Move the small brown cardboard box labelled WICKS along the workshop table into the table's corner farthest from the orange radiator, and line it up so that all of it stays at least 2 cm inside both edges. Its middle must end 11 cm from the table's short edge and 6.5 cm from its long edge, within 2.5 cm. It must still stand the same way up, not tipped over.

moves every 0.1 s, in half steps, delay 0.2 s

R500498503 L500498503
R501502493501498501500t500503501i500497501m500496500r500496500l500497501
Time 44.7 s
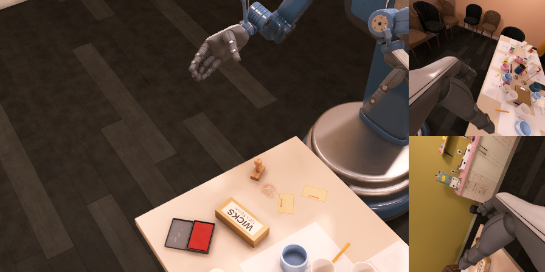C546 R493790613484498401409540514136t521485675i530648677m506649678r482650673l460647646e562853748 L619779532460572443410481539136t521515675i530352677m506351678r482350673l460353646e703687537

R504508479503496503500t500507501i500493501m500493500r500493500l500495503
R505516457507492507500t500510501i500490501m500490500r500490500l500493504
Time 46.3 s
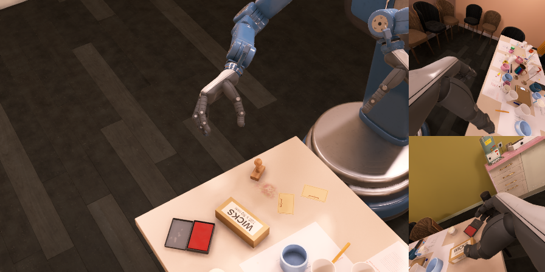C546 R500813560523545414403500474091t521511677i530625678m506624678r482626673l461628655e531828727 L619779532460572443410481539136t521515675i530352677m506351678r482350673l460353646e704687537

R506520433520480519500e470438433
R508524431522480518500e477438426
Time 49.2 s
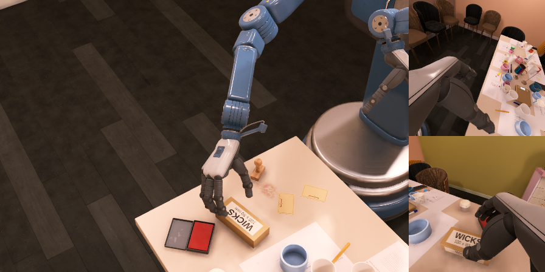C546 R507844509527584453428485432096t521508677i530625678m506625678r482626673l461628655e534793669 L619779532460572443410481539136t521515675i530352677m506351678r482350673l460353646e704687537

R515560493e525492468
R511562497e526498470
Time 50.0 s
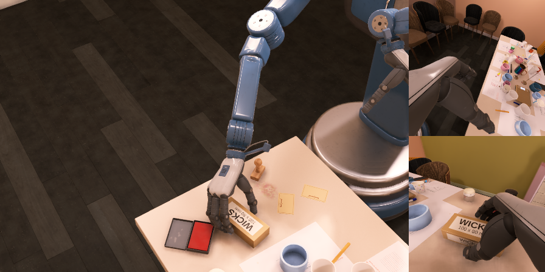C546 R511864506528584454429486431096t521508677i530625678m506625678r482626673l461628655e540793662 L619779532460572443410481539136t521515675i530352677m506351678r482350673l460353646e703686537

hold
Rt500501500m500498500r500498500l499499500
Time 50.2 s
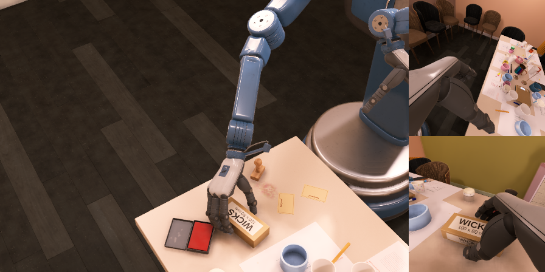C546 R511864506528584454429485431096t521508677i530625678m506625678r482626673l462628655e540793662 L619779532460572443410481539136t521515675i530352677m506351678r482350673l460353646e704687537

Rt500504500i500496500m500495500r500495500l499495501
Rm500495500r500495500l499493501
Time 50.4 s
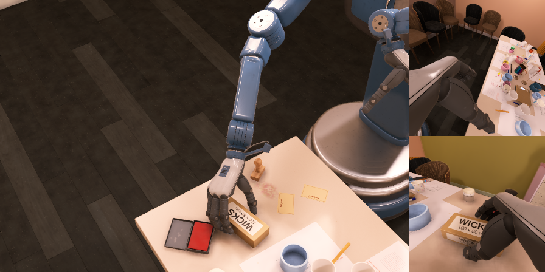C546 R511864506528584454429485431096t521508677i530625678m506625678r482626673l462629654e540793662 L619779532460572443410481539136t521515675i530352677m506351678r482350673l460353646e704687537

Rt500504500m500495500r500495500l499493501
Rt500504500i500496500m500495500r500495500l499494500
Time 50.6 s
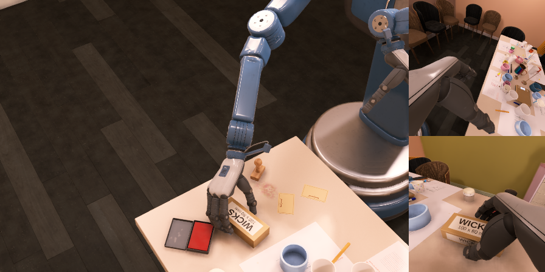C546 R511864506528584454429485431091t521510677i530623678m506622678r482623673l462626655e540793662 L619779532460572443410481539136t521515675i530352677m506351678r482350673l460353646e704687537

Rt500504500i500496500m500495500r500495500l499495500
Rt500504500i500496500m500495500r500495500l499494500
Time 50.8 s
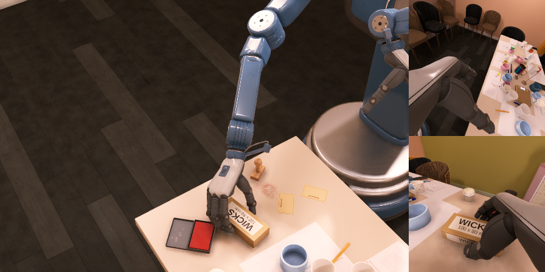C546 R511864506527584454429485431087t521512677i530621678m506619678r482620673l462623655e540793662 L619779532460572443410481539136t521515675i530352677m506351678r482350673l460353646e704687537

Rt500504500i500496500m500495500r500495500l498493501
Rt500504500i500496500m500495500r500495500l498493501
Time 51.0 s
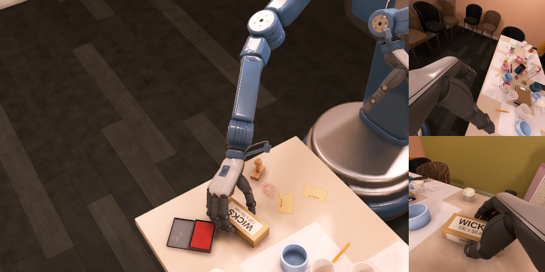C546 R511864506527584454429485431081t522515677i530618678m506616678r482617673l463621654e540793662 L619779532460572443410481539136t521515675i530352677m506351678r482350673l460353646e703687537

Rt500499500i500495500m500495500r500495500l498493501
Ri500495500m500495500r500495500
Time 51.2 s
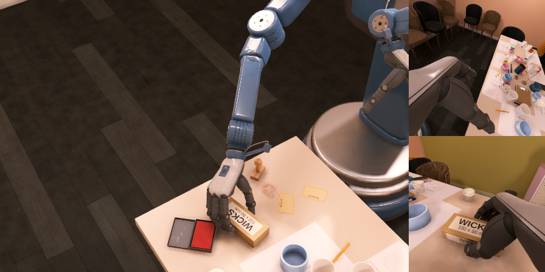C546 R511864506527584454429485431077t521516677i530617678m506614678r482615673l463619654e540793662 L619779532460572443410481539136t521515675i530352677m506351678r482350673l460353646e703687537

Ri500495500m499500500r500495500l498494500
Ri500495500m500502500r500495500l498494500
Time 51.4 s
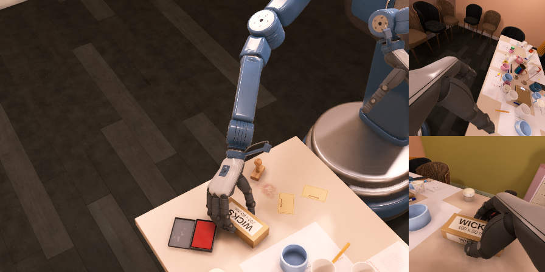C546 R511864506527584454429485431074t521517677i530614678m506611678r483611673l463617655e540793662 L619779532460572443410481539136t521515675i530352677m506351678r482350673l460353646e704687537

Rt500502500i500499500m500499500l498494500
Rt500507500i500498500m500497500l498494501
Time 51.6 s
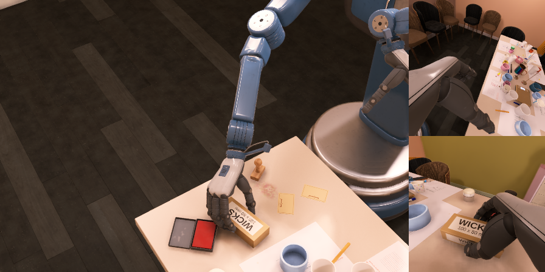C546 R511864506527584454429485431074t521514677i530610678m505610678r483607673l463614655e540792662 L619779532460572443410481539136t521515675i530352677m506351678r482350673l460353646e704687537

Rt500509499i500498499m500496499r500499500
R506498506t500509499i500496499m500497499
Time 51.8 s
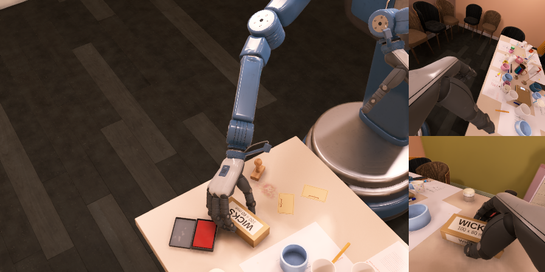C546 R511864506527584454429485431074t521514677i530610678m506611678r483606673l463612654e540792662 L619779532460572443410481539136t521515675i530352677m506351678r482350673l460353646e704687537

R507488507500504497500l498501500
R510476510500508497500
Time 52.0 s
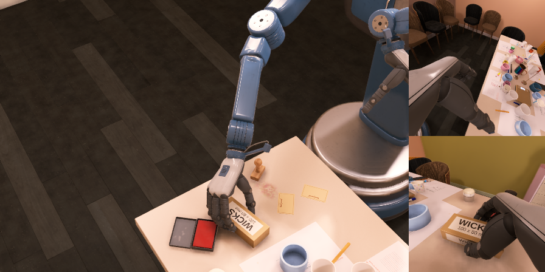C546 R511864506527584454429485431071t522516677i530610678m506608678r482606673l463611655e540792662 L619779532460572443410481539136t521515675i530352677m506351678r482350673l460353646e703687537

R516472515500514497500
R524474521500520497500m500498500l500499500
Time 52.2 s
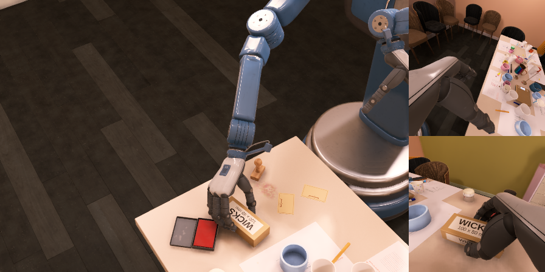C546 R511863506527584454429485432071t521516676i530609678m506608678r482606673l462610655e539792662 L619779532460572443410481539136t521515675i530352677m506351678r482350673l460353646e703687537

R526478522499522499500e488508519
R522482521500518500500
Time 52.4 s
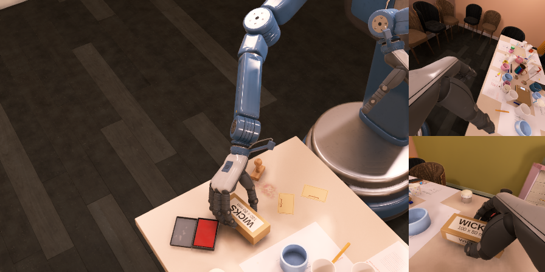C546 R512860507524584452424486437071t521516676i530609678m506608678r482606673l461612655e537792665 L619779532460572443410481539136t521515675i530352677m506351678r482350673l460353646e704687537

R519486518500512500500
R514494511501506499500
